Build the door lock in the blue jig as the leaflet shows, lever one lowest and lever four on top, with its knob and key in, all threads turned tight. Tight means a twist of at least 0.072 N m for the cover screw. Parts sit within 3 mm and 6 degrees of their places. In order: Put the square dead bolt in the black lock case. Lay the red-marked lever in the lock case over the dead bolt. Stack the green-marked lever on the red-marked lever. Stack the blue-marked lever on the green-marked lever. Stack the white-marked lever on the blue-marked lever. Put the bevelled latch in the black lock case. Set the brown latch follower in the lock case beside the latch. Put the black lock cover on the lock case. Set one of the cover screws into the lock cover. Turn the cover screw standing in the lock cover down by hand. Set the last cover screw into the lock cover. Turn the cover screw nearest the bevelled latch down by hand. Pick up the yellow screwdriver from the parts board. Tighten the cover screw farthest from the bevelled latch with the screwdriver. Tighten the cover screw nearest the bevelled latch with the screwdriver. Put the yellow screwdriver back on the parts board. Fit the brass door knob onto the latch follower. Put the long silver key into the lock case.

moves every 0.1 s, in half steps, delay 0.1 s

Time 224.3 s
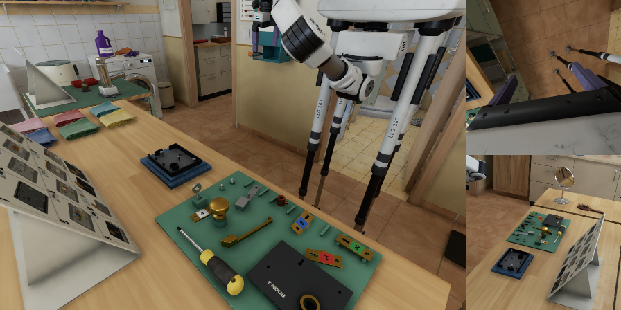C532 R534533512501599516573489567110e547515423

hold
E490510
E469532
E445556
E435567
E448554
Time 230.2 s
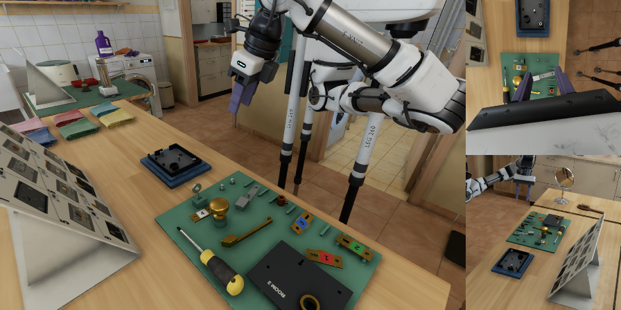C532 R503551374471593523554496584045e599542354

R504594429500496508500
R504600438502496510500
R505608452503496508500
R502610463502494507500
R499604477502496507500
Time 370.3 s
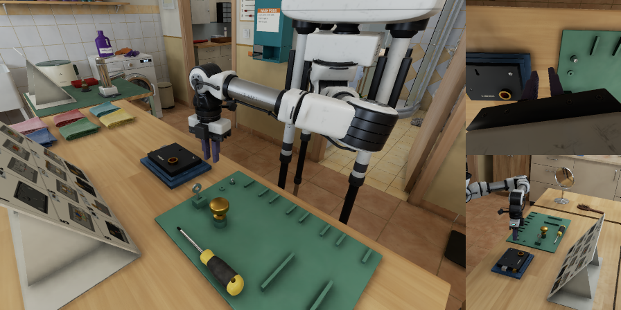C532 R486594394500600500591500458021e566546352

R538502472500428500500
R539502474500430500500
R538504472500430500500
R536508474500432500500
R531512477500438500500
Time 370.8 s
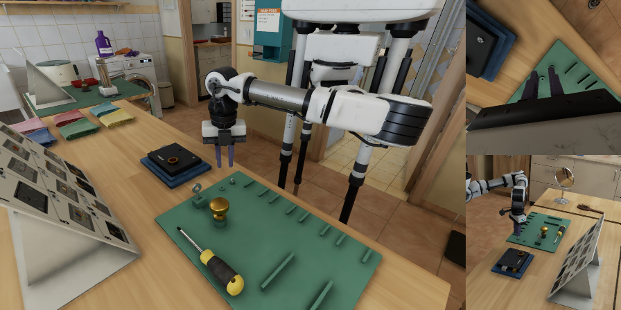C532 R496595387500600500598500521021e579543352

R522516483500448500500
R512518490500466500500e518510498
R507518496500480500500
R503514500
hold
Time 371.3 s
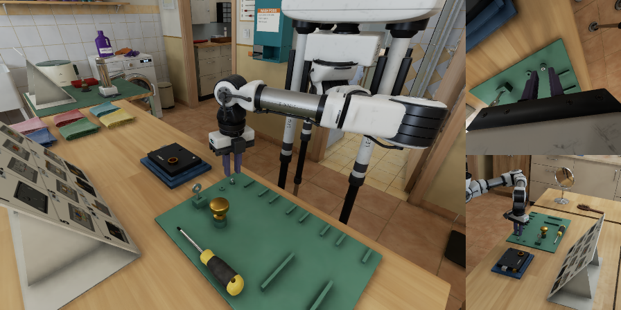C532 R499599384500600500588500548021e584544351

hold
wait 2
R499510499500498500500
R499520499
R500524500
R501520501
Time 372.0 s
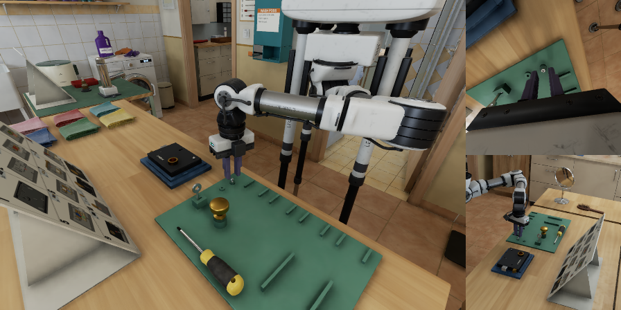C532 R499601384500600500587500549021e584546351

R500514500
hold
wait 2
R500498500500500500479
hold
R500500500
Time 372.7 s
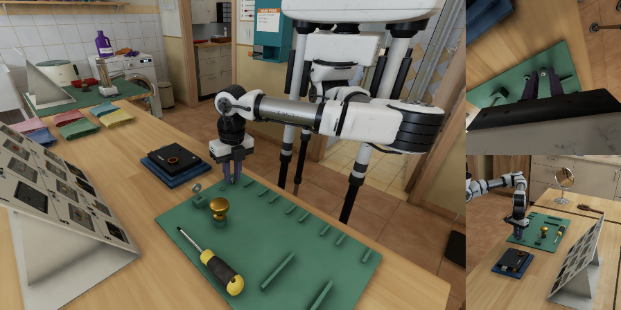C532 R499604384500600500587500548021e583547351

hold
hold
hold
hold
hold
R500484500500494500500
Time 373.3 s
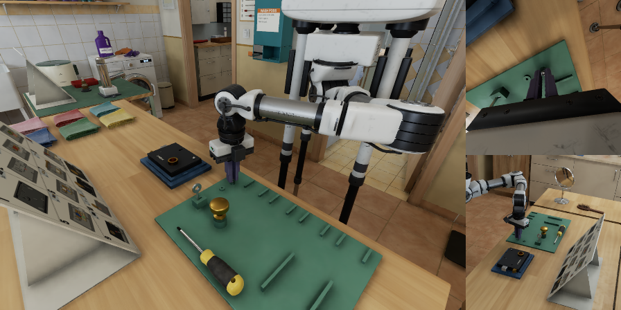C532 R499604384500600500587500549008e583547351

R497464503500486500500
R485446510500468500500
R468440519500450500500
R448446531500438500500
R433460538500432500500
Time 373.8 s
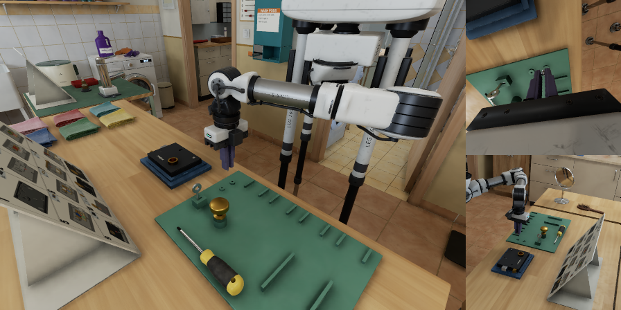C532 R493591388500600500566500575008e576538353

R425476544500432500500
R422486544499432501500
R422494547500432503500
R420498546500432503500
R420500546500432500500
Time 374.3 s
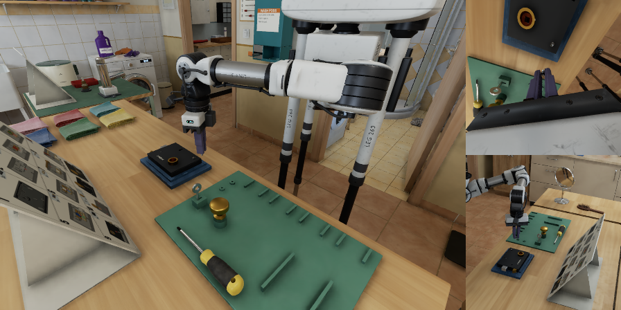C532 R473588399500600500510500599008e554529359

R420500546500430500500
R420500546499430501500e420506534
R425500544500432503500e422524533
R429504543500438503500e429516537
R434504537500442500500e437506540
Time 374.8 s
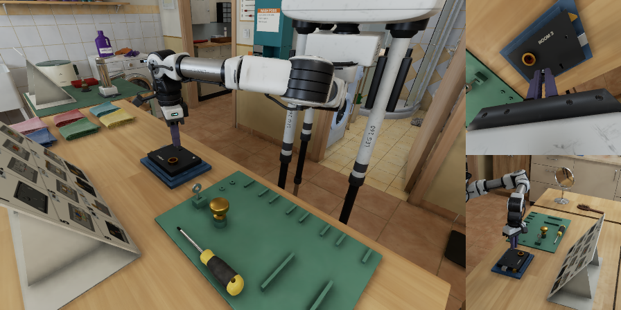C532 R452588411500600500451500587008e533530369

R444506532500450500500e447500538
R454510528499458501500
R464516521499466501500
R471518516500472500500
R483522509500480500500
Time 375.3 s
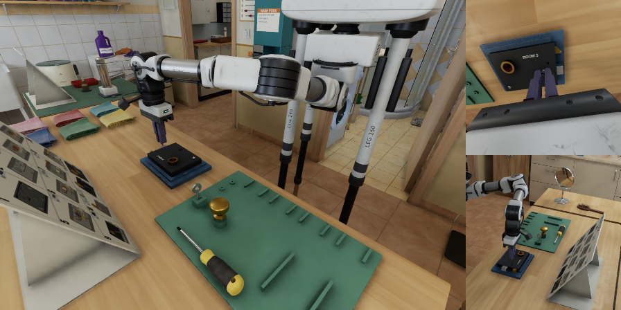C532 R441591417500600500423500564008e522531377

R493522504500488500500
R499514501500494500500
hold
hold
R500500500
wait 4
R499500499
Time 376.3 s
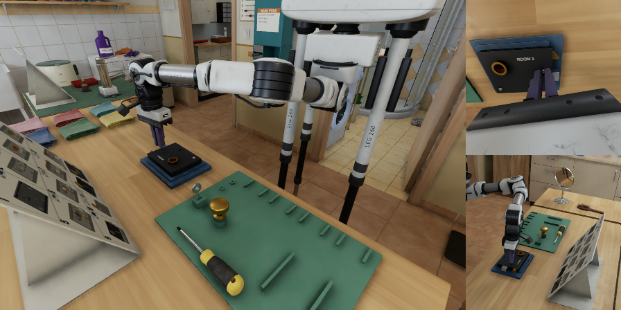C532 R440594418500600500420500559008e520532377

R497502500
R497506500
R500508500
R500508500
R500508500
